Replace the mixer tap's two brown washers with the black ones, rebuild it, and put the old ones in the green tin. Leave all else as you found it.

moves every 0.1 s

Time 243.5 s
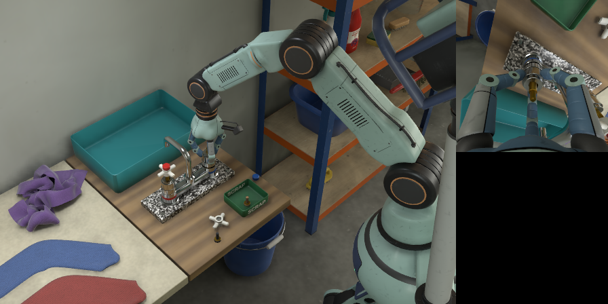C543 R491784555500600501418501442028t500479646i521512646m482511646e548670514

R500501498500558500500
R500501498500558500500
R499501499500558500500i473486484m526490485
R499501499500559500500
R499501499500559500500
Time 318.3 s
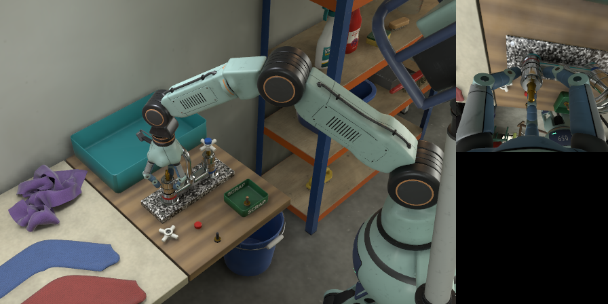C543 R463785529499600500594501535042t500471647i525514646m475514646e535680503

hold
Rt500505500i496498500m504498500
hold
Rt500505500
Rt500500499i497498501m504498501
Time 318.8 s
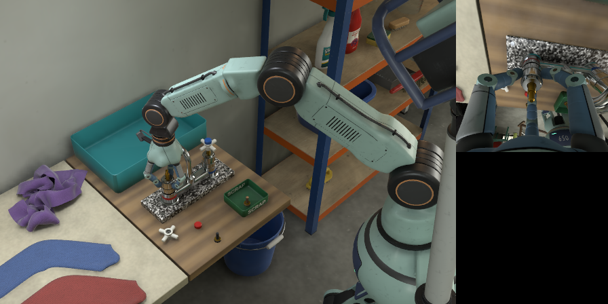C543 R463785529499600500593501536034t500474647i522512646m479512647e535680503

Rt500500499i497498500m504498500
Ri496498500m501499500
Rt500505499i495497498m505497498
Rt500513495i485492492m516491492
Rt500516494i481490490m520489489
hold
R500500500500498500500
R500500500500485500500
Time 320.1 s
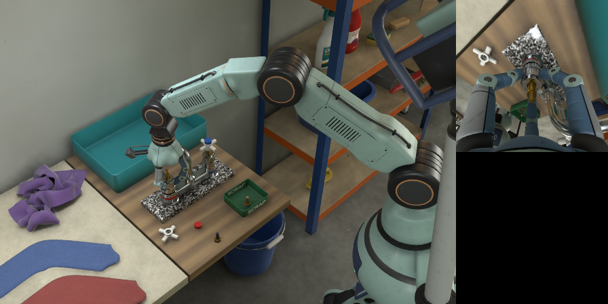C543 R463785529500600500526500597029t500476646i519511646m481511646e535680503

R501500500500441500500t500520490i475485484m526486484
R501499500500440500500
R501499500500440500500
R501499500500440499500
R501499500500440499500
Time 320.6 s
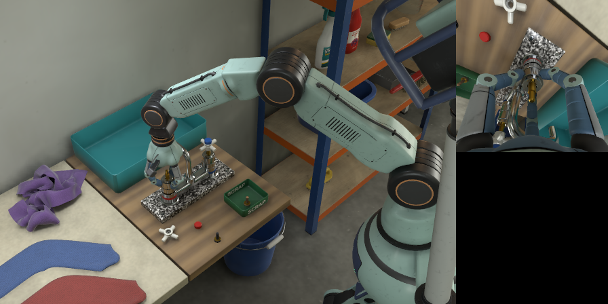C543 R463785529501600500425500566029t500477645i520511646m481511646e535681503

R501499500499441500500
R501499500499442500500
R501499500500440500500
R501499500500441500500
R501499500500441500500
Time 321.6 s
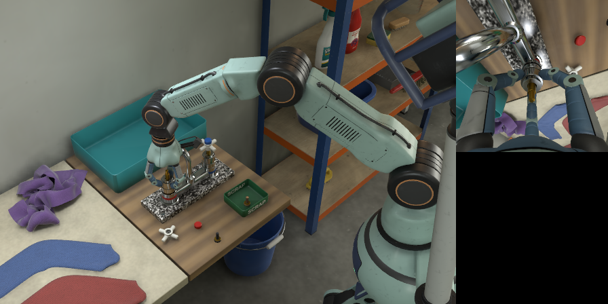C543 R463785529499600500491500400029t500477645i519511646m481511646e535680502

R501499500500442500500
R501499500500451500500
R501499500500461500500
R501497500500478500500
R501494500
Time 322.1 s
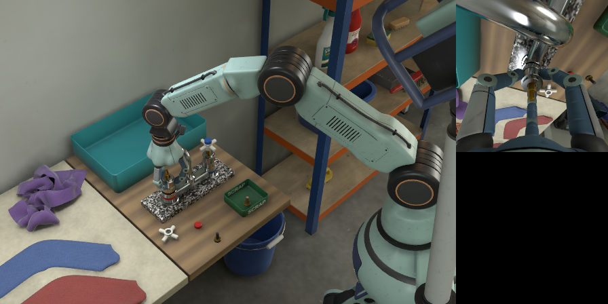C543 R463784529499600500556500417029t500476645i519511646m481511646e536680502

hold
Rt500517492i477487486m523488486
R500499500t500519491i475486484m526486484
hold
R500498500t500518492i476487486m524487486
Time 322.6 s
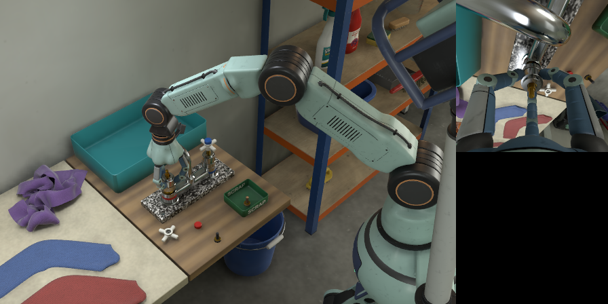C543 R463783529499600500556500417029t500476645i519511646m481511646e536679502

R500492500t500513495i483490491m518491491
R500484500t500512496i484491492m516492492
R500473500t500509497i487493494m513493494
R501464500m513494494
R501462500t500511495i485493493m514493493
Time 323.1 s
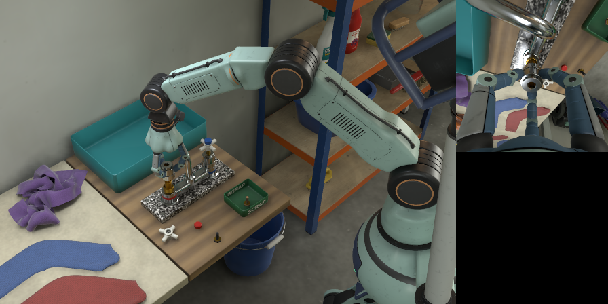C543 R463770529499600500556501417030t500475646i520510646m481511646e539675501

R502467500500501500500t500512495i484492492m515492492
R511481497500505500500t500513495i483491492m517491492
R523495494500510499500
R535510491500515499500
R541523489500518500500
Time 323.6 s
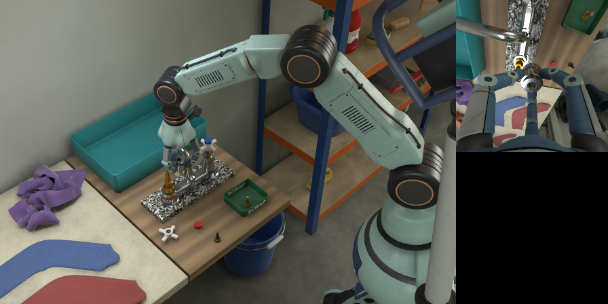C543 R475767526499600500541501409030t500476646i520511646m481511646e547665499

R540533489500517500500
R535538491500515500500
R528544493500513499500
R522547494500510499500
R514546496500506500500
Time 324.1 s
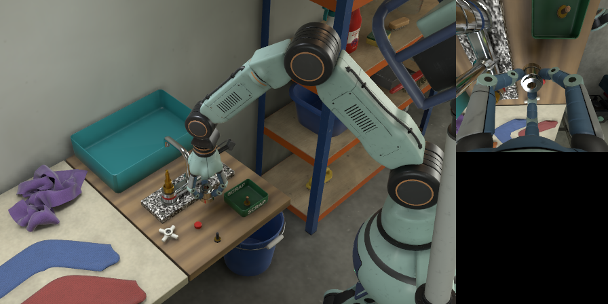C543 R490789521500600500518501402030t500476646i520511646m481511646e548663499

R507541498500503500500
R503531499
R501518500
R500507500
R500501500
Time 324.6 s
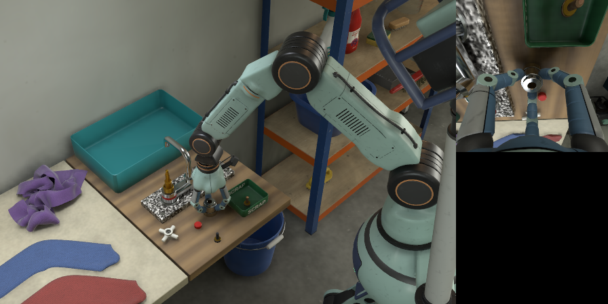C543 R491801521500600500516501401030t500476646i520511646m481512646e543670501

Rt500512495i483492491m516491492
hold
R500501500t500509496i487494494m512493494
R500500500t500503499i496498498m504498498
Rt500499500i501500500m499501500
R500499500t500497500i503501500m498502500
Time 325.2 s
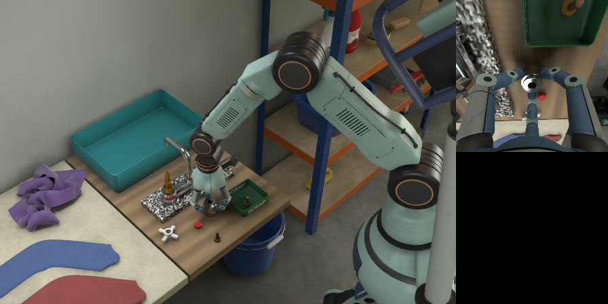C543 R491801521500600500516501401033t500475646i521512646m479513646e543670501

R500497500t500496500i503502500m497502500
R500490500
R499481500t500499500i503502500m497501500
R496468501500499500500t500499500m497501500
R491458503500497500500
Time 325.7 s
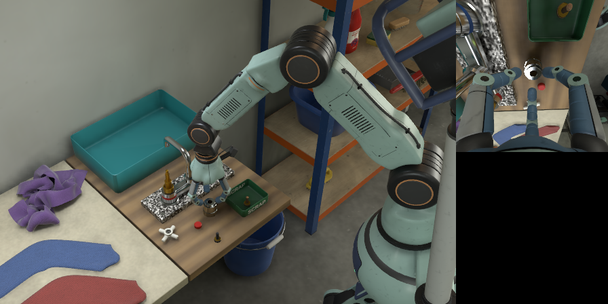C543 R490790521500600501517501401041t500471646i525514646m476515646e546665499

R481455505500493500500
R471457508500490500500
R463462510500487500500
R459468511500485500500
R458476511500485500500
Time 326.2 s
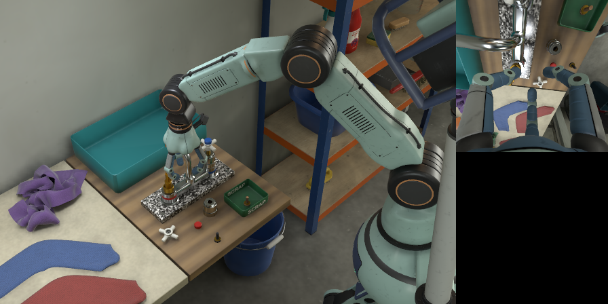C543 R473769526500600501539501408043t500471646i526515646m475515646e547665499

R463486510500487500500
R474500507500491500500
R487514503500496500500
R495523501
R499527500
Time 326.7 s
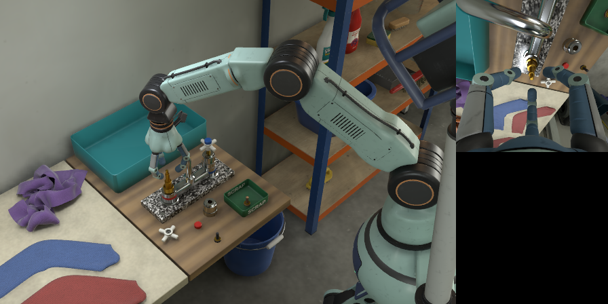C543 R463774529500600500549500413043t500471646i526515646m475515646e539675501

R500524500500500501500
R500517500
R501509500
R501503500
hold
hold
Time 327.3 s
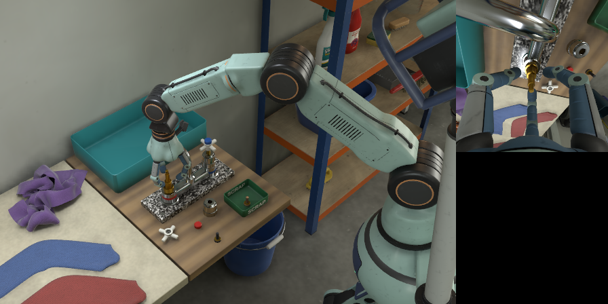C543 R463780529499600500549501413043t500471646i526515646m475515646e537678502

Rt500504500i496498500m504498500
hold
Rt500504500i496498500m504497500
Rt500504500i496498500m504497500
Rt500504500i496498500m504497500
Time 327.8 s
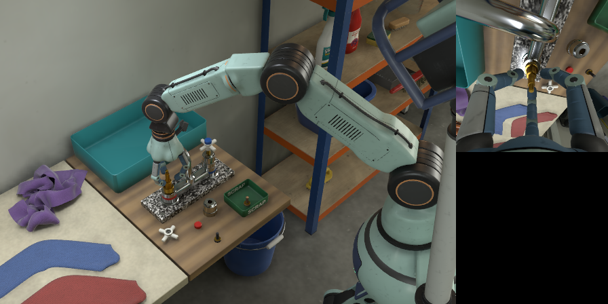C543 R463780529499600500549501413031t500477646i520512646m480511647e537678502

Rt500504500i496498500m504498500
Rt500504500i496498500m504498500
Rt500504500i496498500m504498500
Rt500504500i496498500m504498500
Rt500504500i496498500m504498500
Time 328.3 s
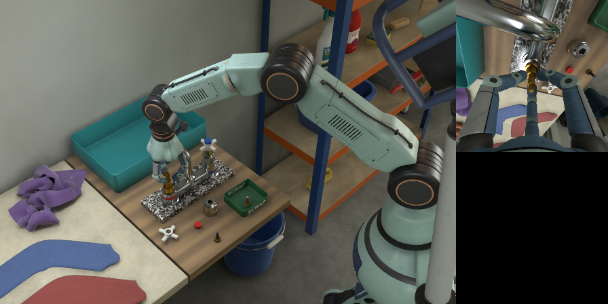C543 R463780529499600500549501413018t500483646i515509646m486508647e537678502

Rt500504500i496497500m504497500
Rt500504500i496497500m504497500
Rt500504501i496497500m504497500
Rt500504501i496498500m503499500
Rt500499500i498499500m500500499
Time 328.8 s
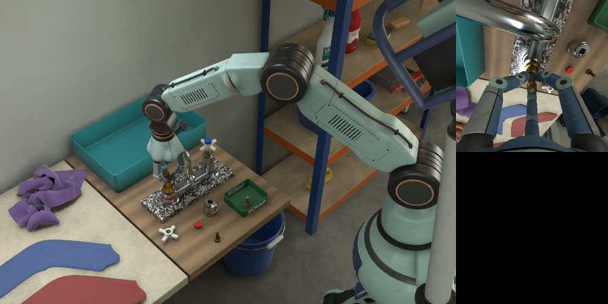C543 R463780529499600500549501413009t500488648i510506647m489507648e537678502

Rt500503498i496498498m506497497
Rt500507496i492495495m510494495
hold
Rm508495496
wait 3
R500497500
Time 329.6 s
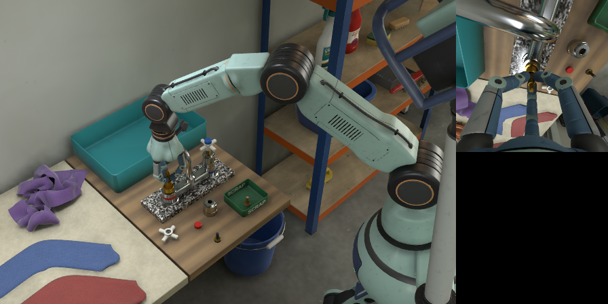C543 R463780529499600500549501413007t500488647i510505647m490506647e537678502

R500491500
R500483500
R500477500
R503478494
R509487484t500508496i491496495m509494495
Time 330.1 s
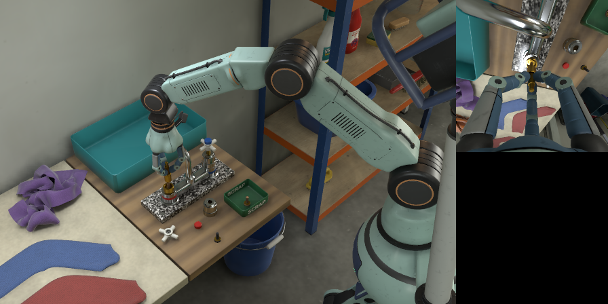C543 R464772528499600500549501413007t500488647i510505647m490506647e539674501

R514499473i490495494m510493494
R519509464t500509496
R522516459
R522521460m511493493
R520526463
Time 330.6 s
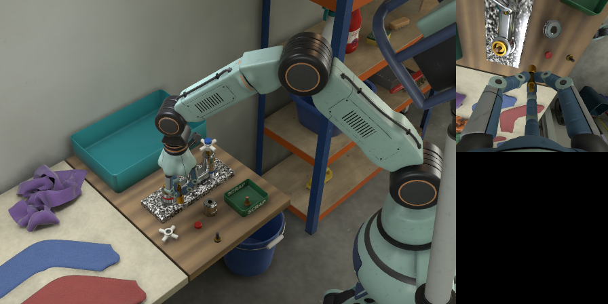C543 R473777509499600501549501413007t500488647i509505646m490505647e544665492

R518531466
R514534472
R510536482
R505530492
R502521497
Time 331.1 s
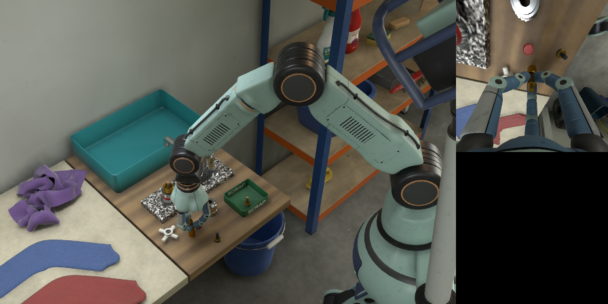C543 R480795497499600501549501413007t500488647i509505646m490505647e540669488

R500510500
R500504500
hold
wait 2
Rt500504498i495497497m505496497
R500499501t500499500i499500500m501500500
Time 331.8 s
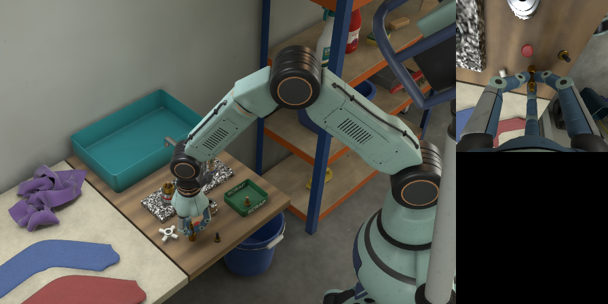C543 R480797496499600500549501413007t500488647i510505646m490505647e539670488

Rt500498500i502501500m498501500
R499497500t500496500i504502500m497502500
R499491500t500493500i507504500m493504500
R500484500
R500476500t500497500m496502500
